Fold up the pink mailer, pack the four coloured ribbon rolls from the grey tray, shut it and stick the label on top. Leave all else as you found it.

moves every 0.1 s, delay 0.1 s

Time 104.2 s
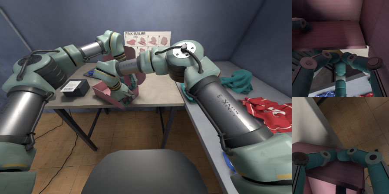C542 R470599349516595527414526456012t500486642i507498638m483511644e527525315 L480581363529595488507510599006t500512647i510495646m491495646e420534315

R502498497t500517491i481495488m528483481
Rt500517491
Rt500518490i480494487m525484482
Rt500519488i479493485m526483480
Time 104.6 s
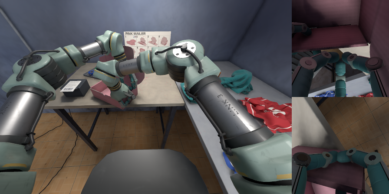C542 R471599349516595526414527456004t500489641i506498638m489508642e527525315 L480581363529595488507510599006t500512647i510495646m491495647e420534315

Rt500519489i478493485m527482479
Rt500519488i478492484m527482478
Rt500516491i482495489m523484483 L499502498500498500500
Rt500513492i485496491m520486485 L494507498500495500500
R501499499t500511494i487498493m518487488 L493510498500494500500
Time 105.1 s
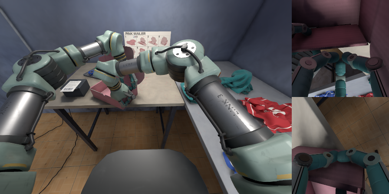C542 R471599349516595526414527456004t500490643i506498639m489508644e527525315 L479582363529595488505511599006t500512647i510495646m491495647e419535314

Rt500510494i488498494m516488489 L495510498
Rt500509495i490499495m515489490 L499508498
Rt500506497i493501498m512491493 L501509498
Rt500503499i496503500m508492495 L501512498
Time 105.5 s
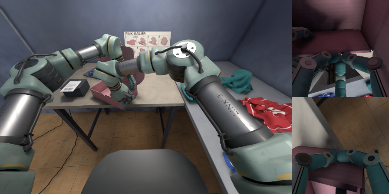C542 R471599349516595526414527456005t500489643i506499639m488509644e527525315 L478584363530595490501510599005t500511646i509494646m491495647e417537314

Ri497503500 L500514498499500501500t500502501i502500501
L500516498t500503502
Rt500505498i495502499m510491494 L500519498t500504502i504500502
L500520497t500505503
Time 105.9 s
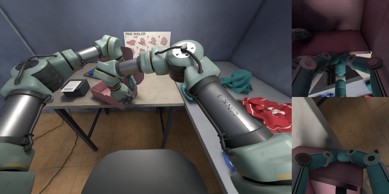C542 R471599349516595527414527456006t500489644i506499640m488509645e527526316 L478585364531595491501509600003t500509645i507493645m491495647e416537315

Rt500506498i494501499m511490494 Li506501503
Rm512490493 Lt500506504i507501504
Rt500507497i493500498m513489492 Lt500507505i508501504
Lt500508505i509501505
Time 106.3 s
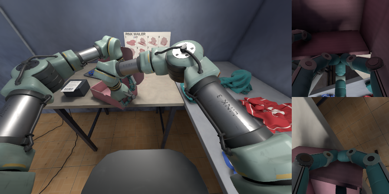C542 R471599350516595527414527456005t500489644i506499641m488509646e527526316 L478585365531595492501508600003t500509645i506494645m490495647e416538315

hold
Ri492500497 Lt500509505i510501505
Lt500509505i511501505
Lt500510505i512501505
Li513500505
R501499501 Lt500511506i514500505
Li515500505
Lt500512506i516500505
Rm513488492
Lt500513506i517500506
R501500501 Lt500514506i517499506
L500516497i518499506
L498505498t500515506
Rt500509496i491499496m514487490 L493492499t500515506i519497506m499499500
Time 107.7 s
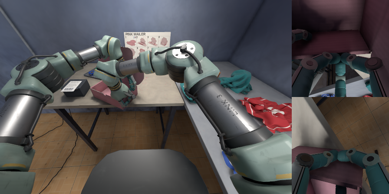C542 R471599350516595527414527456005t500489644i506499641m488509646e527526316 L478585364531595492501509600004t500510646i508497646m490495647e416537315

Rt500510495i489498495m516486489 L482483500t500514505
R501499500 L470476501499500499500t500506501i513496503m499499500
Ri490499495 L456474501t500493497i493499498
Rt500509495i490500495m514488490 L446478502501500498500t500490496i487500496m499499500
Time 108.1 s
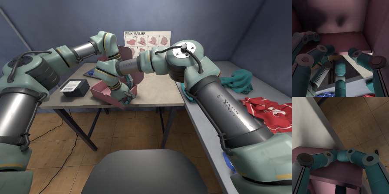C542 R471599349516595526414527456005t500489645i506498641m488508646e527525315 L470579364530595490501511599025t500524651i526493651m490494647e411532311

Rt500507497i493502498m511490493 L440481503i488500496
Rt500504498i496503500m508491495 L439483503501500498500t500497498m499499500
L440484501500499499500t500499499
R505500500m508492494 L442486497500498500500t500502499i502498499m497498500
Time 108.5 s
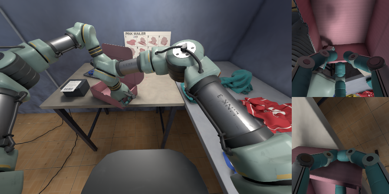C542 R471599349516595527414527456006t500489645i506498642m487508646e527525315 L448572365533594491501510600012t500514647i513493647m489493647e402529305

R518500503500502500500t500504498i496504500m508492495 L445490488499496502500i502498500
R532499507500505500500i497504500 L448494479499494503500t500504500i504498500m496498500
R541499510500506500500i496503499 L451499470498491505500t500504500i504498500m496498500
R543499510500506500500t500505497i495503498m509491494 L453502464498489506500t500505500i504498500m495498500
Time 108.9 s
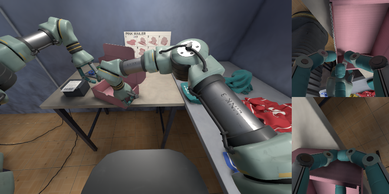C542 R476599350517595526413527458006t500489645i506499642m487508646e532525316 L429569362532594491496510599017t500517646i515492646m486491647e394527299

R543499510500506500500i494502498 L454503461498488507500t500505500i504497500m495498500
R543499510500506500500t500507496i492501497m511489492 L454504460498488507500t500504500i504497500m496498500
R542499511500506500500t500509496i490500496m513488491 L454504460498488507500t500505500i505497500m495497500
R542499511500506500500t500510495i489499494m515487490 L454503460498488506500t500505500
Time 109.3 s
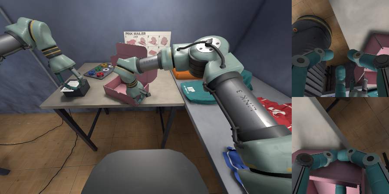C542 R494599355519595525410526466006t500489645i506499641m488508646e549523319 L409571347525597494479512597030t500523646i520488646m480489646e375528281

R542499511500506500500t500506497i493502498m510490494 L454503461498488506500t500506500i505497500m495497500
R541499510500506499500t500505497i494502498m509491494 L454503461499488506500i504498500m496497500
R538499509500505499500m509490494 L454504461499488507500t500505500i505497500m495497500
R536499509500505500500t500506497i492502497m510490493 L454503460499488507500t500504500i504498500m496497500
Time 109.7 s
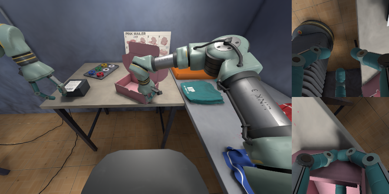C542 R507599359520595523408526472006t500489645i506498642m488509646e558523319 L393573334519598495465511593041t500529646i525486646m475486647e368530270

R534499509500505500500t500507496i491501496m512489492 L454503460499488506500t500506500i505497500m495497500
R531499508500504500500t500508495i490500495m513488491 L455503461499488506500i504498500m496498500
R521499504500503500500t500508496 L454503461500488506500t500506500i506497500m494497500
L454504461500488506500
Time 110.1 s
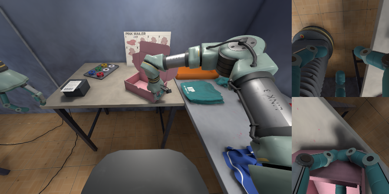C542 R520599363522595522406527477005t500489644i506498641m488508646e568523318 L373575318511599497448508585055t500536646i531482646m469482647e359536250

Rt500505497i493502498m509490494 L454503460500488506500t500506500i506497500m494497500
R500499499t500506497 L454503461500487506500
L454503461501487506500t500506500i505497500m495497500
Rt500506497 L458503464501488506500
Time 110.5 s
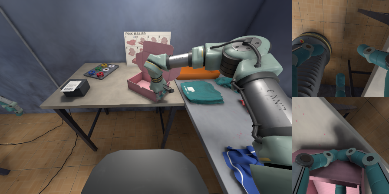C542 R521599364522595522406526478006t500489645i506498642m488508646e568523318 L356577304504600499434503575068t500542646i537479646m463479647e356544237

L473501476
L489499489
L499498497i501499500
hold
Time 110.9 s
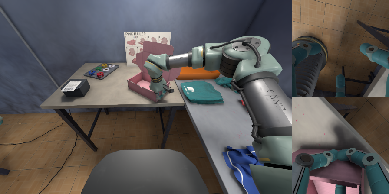C542 R522599364522595522406527478006t500489645i506498642m488508646e569523319 L346578297501600501428500570075t500546646i539478646m461478647e355549233

hold
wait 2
Rm509491494 L501497498
R501499498 L501496498
hold
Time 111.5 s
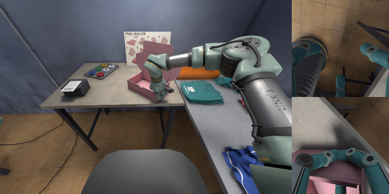C542 R521599364522595522406527478006t500489645i506498642m488508646e568523318 L346578297500600500428500570075t500546647i540477646m461477647e355549233

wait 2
Rt500504498i495501498m506493496
Rt500501499i498500499m502498499
Rt500499500i501500500m499500500
Rt500498500i502502500m498501500
Rt500497500i503503501m497501500
Rt500496500i505504501m496502500
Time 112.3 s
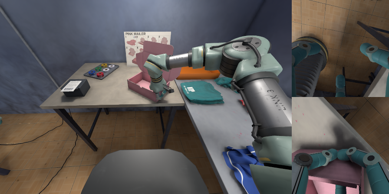C542 R521599364522595522406527478010t500486645i508499641m486510646e568523318 L346577297500600500428500570075t500546647i540477646m461477647e355549233

Rt500492501i511510503m493503500
Rt500492501i510510504m495502500
Ri507508503
Ri504505502
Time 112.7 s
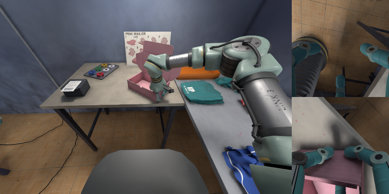C542 R521599364522595522406527478029t500477646i519509645m479512646e568523318 L346577297500600500428500570075t500546647i540477646m461477647e355549233

R501494499t500501500i500502501m501499500
R501474499t500504499i495498499m505497498
R501455498500499500500t500501500i499500500m502499500
R502448496499496501500t500502500i497498499m503498499
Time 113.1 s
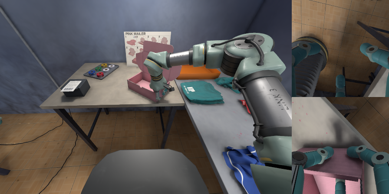C542 R521592364522595522406527478025t500479646i517510646m482511645e568519316 L346577296500600500428500570075t500546647i540477646m461477647e355548233

R504457493497493503500t500505498i493496497m507496497
R506471490496489505500t500509497i489493495m511493495
R507482488495486506500t500500501i501501502m499500502
R507489487495483507500t500498502i502501502m498501502
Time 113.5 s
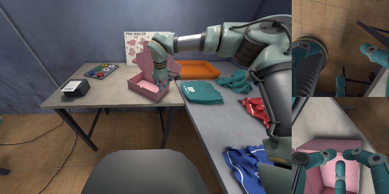C542 R523580361514597520409521465010t500485644i510506643m489506643e574512313 L346577297500600500428500570075t500546647i540477646m461477647e355548233

R508491486495482507500t500495502i505503503m494504503
R508492485496482508500t500502499i498499499m502499499
R508493485497482508500t500499500i501501501m499501501
R508493485497482508500t500503499i497498499m503498499
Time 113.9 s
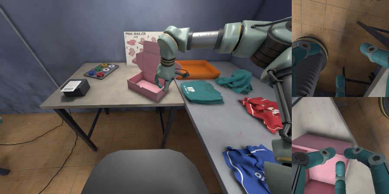C542 R525577356501599516418510444017t500483645i513508645m486508645e585513310 L346577297500600500428500570075t500546647i540477646m461477647e355548233

R508494485497482508500t500502501i500500501m501500501
R508493486498482509500t500501500i498499499m502499499
R507493486499482509500t500504498i494496497m506497497
R508493485499482509500t500499500i500500501m500500501e523506491
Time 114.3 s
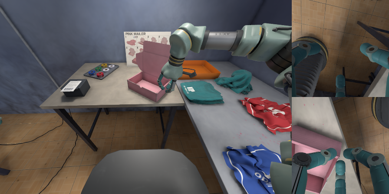C542 R527575351487598512433500426012t500485645i511506645m488507644e595516307 L346577297500600500428500570075t500546647i540477646m461477647e355549233

R508493485500482509500t500502499i497498499m503498499
R508493485501482509500t500500502i502501502m499500502
R507494485501482509500t500502502i500500502m501499502
R508494485501483509500m500500502 L501498498
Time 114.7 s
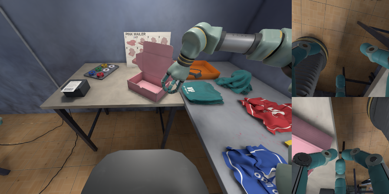C542 R529573345474596508452494413010t500486646i511506646m489506646e604519303 L346578297500600500428500570075t500546647i540477646m461477647e355549233

R507494487502484509500t500502499i497498499m503499499
R505495491502490506500t500501500i499500500m501500500
Rt500501500
R501499498500499501500m499500501
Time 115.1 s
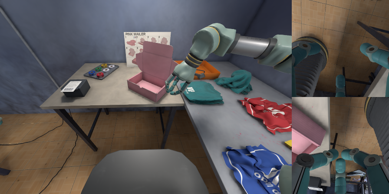C542 R530571342465593505466493406007t500488647i510506647m490506647e609522300 L346578297500600500428500570075t500546647i540477646m461477647e355549233

Ri501500500m499500500
hold
B500501499
B502505494
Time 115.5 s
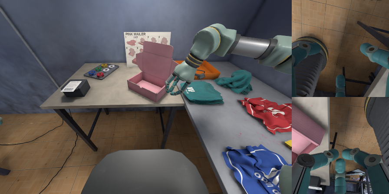C542 R530572342464593505466492406008t500488647i510506647m489506647e610523300 L346578296500600500428500570075t500546647i540477646m461477647e355549233

B505513484
L499499499 B509523472
B512533461
B515541451
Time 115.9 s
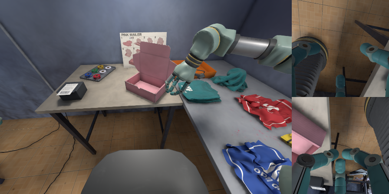C542 R530572342464593505466492406008t500488647i510506647m489506647e608523300 L346577297500600500428500570075t500546647i540477646m461477647e354549234

B519547442
R499498499 B522553435
B524557429
B525560425
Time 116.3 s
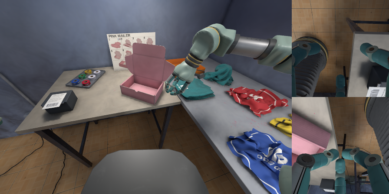C542 R530571342464593505466492406008t500488647i510506647m489506647e609523300 L346578297500600500428500570075t500546647i540477646m461477647e355549234

B527562422
B527564422
B527563422
B525560425
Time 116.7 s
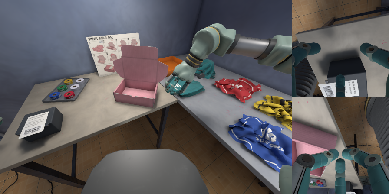C542 R530571342465593505466492406008t500488647i510506647m489506647e610523300 L346578297500600500428500570075t500546647i540477646m461477647e355549234

B524557429
B521552436
B519546443
B516539451
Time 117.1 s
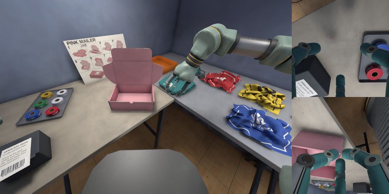C542 R531571342465593505466492406008t500488647i510506647m489506647e612523301 L347578297500600500428500570075t500546647i540477646m461477647e358549229

B512532461
B508523472
B505514483
hold
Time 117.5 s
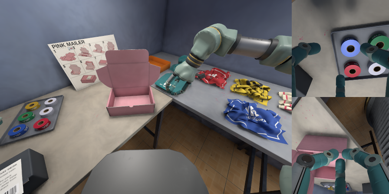C542 R531571342465593505466492406008t500488647i510506647m489506647e611523299 L347578296500600500428500570075t500546647i540477646m461477647e356549233

hold
hold
hold
hold
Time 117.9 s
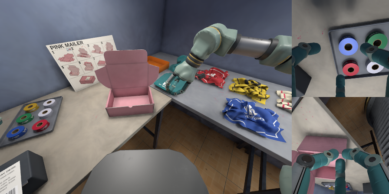C542 R530571342464593505466492406008t500488647i510506647m489506647e609523300 L346577296500600500428500570075t500546647i540477646m461477647e354549233

hold
hold
hold
L508515509500499501500
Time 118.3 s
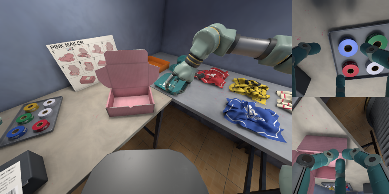C542 R530571342465593505466492406008t500488647i510506647m489506647e610522300 L346578296500600500428500570075t500546647i540477646m461477647e355549233

R501499499 L513533520500498501500
L513545521500498500500
L508543513
L504534504
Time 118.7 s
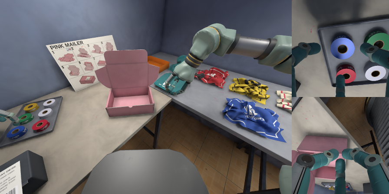C542 R530572342465593505466492406008t500488647i510506647m489506647e609522300 L349592303500600499427500568075t500546647i540477646m461477647e355549235

L502525500
L501518498
L501516498
L501510499
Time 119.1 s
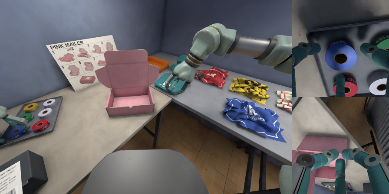C542 R530571342465593505466492406008t500488647i510506647m489506647e610522300 L350601303500600500427500568075t500546647i540477646m461477647e355551234

hold
hold
Lt500496500i496502500m504502500
Lt500488500i490506500m510506500
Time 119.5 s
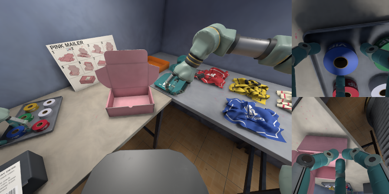C542 R530571342465593505466492406008t500488647i510506647m489506647e610522300 L350602303500600500427500568074t500545647i539477646m461478647e355552233

Lt500488500i490506500m510506500
Lt500489500i490506500m510505500
Lt500497499i495503499m505503499
Lt500493498i491505497m509505497
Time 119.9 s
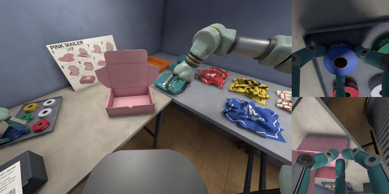C542 R530571342465593505466492406008t500488647i510506647m489506647e609522300 L350602303500600500427500568052t500534647i530483647m471483647e355552233

Lt500489497i486508495m514508495
Lt500489497
L501495499
L502480499
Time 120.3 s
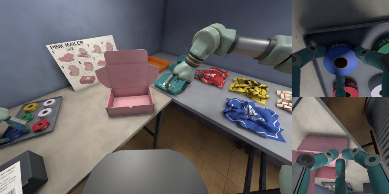C542 R530571342465593505466492406008t500488647i510506647m489506647e609522300 L350602303500600500427500568050t500533646i529483646m472483646e355552233

L504463500
L508451502
L510451503
L508466502
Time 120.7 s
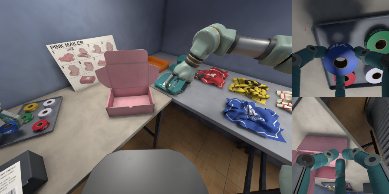C542 R530571342465593505466492406008t500488647i510506647m489506647e610522300 L352587304500600500427500568050t500533646i529483646m472483646e355548236

L504483500
Lm512509496
hold
hold
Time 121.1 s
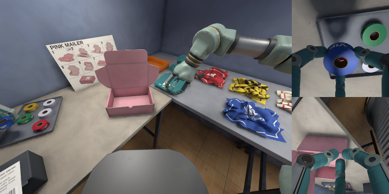C542 R530571342465593505466492406008t500488647i510506647m489506647e609522300 L352584304500600500427500568050t500533646i529483646m472484646e355546237

hold
hold
L502499500
hold
hold
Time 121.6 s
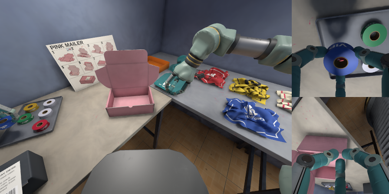C542 R530571342465593505466492406008t500488647i510506647m489506647e609522300 L353584305500600500427500568050t500533646i529483646m472484646e355546237

hold
L522496508500498500500
L543494517500496500500
L559493524500494500500i488509496
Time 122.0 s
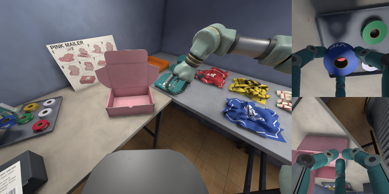C542 R530571342465593505466492406008t500488647i510506647m489506647e610522300 L360583308500600500425500567050t500533646i529483646m472484646e356544240

L561493525500494500500
L561493525500494500500
L560493524500494500500e513480539
L559493524501493500500e515481540
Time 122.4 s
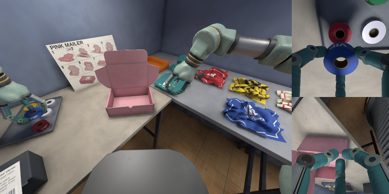C542 R530572342465593505466492406008t500488647i510506647m489506647e609522300 L381581317499600499421500561050t500533646i529484646m472484646e359537253

L559493524501493499500e518483542
L560493524501494499500
L560494524500494499500
L560493525500494500500
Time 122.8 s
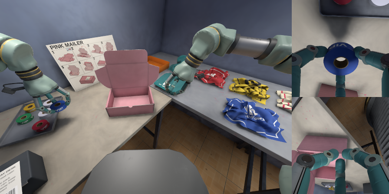C542 R530571342465593505466492406008t500488647i510506647m489506647e609522300 L400580326499600500416500555050t500533646i529484646m472484646e364533264

L559493525500494500500
L560493524501494500500
L559494524501494499500
L560494523501493499500
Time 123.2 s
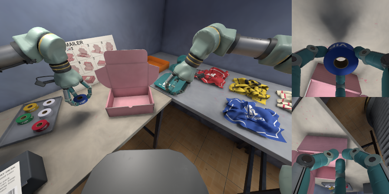C542 R530571342465593505466492406008t500488647i510506647m489506647e609522299 L425577337499600500412499547050t500533646i529484646m472484646e378528285

L560495522501491499500
L561496519502489500500
L561497517503488500500
L562498515504487500500
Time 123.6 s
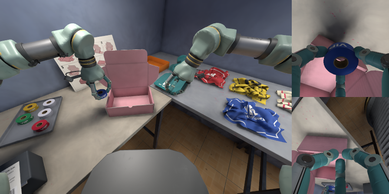C542 R530571342465593505466492406008t500488647i510506647m489506647e609522299 L447576345499600502407499536050t500533646i529484646m472484646e394527300

L562499514505485500500
L563499514505485499500
L562499514505485499500
L561500514504485499500
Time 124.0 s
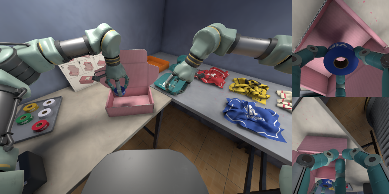C542 R530571342464593505466492406008t500488647i510506647m489506647e609522299 L471576351499600507402498517050t500533646i529484646m472484646e412527310

L558503513504486499500
L549512511502488499500
L538523509501491499500
L522538506498494498500i488508496m511509496
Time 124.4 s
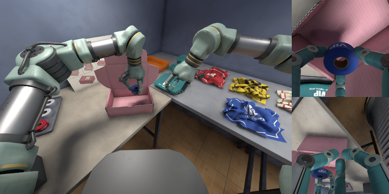C542 R530571342464593505466492406008t500488647i510506647m489506647e609522299 L490581356498600509400498501050t500533646i529484646m472484646e429530316

L510547503496497498500
L502545501495499499500
L500536500496500499500
L499526499
